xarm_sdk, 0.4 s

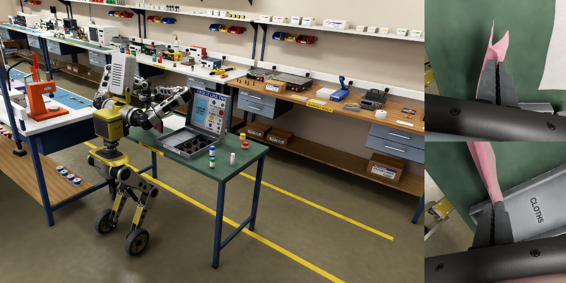R 322 -73 168, 0 0 -100, 96 -27 0, 2. L 370 105 167, 0 0 -100, 96 -27 0, 2. Base. Camera -1168 -1567 1019, 74 50 -44, 58 -81 5
right.set_servo_cartesian([321.6, -73.4, 167.8, 179.9, -0.3, 74.5])
right.set_gripper_position(17)
left.set_servo_cartesian([370.3, 104.7, 166.5, -180.0, 0.1, 74.4])
left.set_gripper_position(19)
base.move(0.0, 0.0, 0.0)

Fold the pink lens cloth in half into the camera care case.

right.set_servo_cartesian([320.8, -74.3, 167.9, 180.0, -0.2, 74.5])
right.set_gripper_position(5)
left.set_servo_cartesian([370.3, 104.6, 166.6, -180.0, -0.1, 74.3])
left.set_gripper_position(12)
base.move(0.0, 0.0, -12.7)
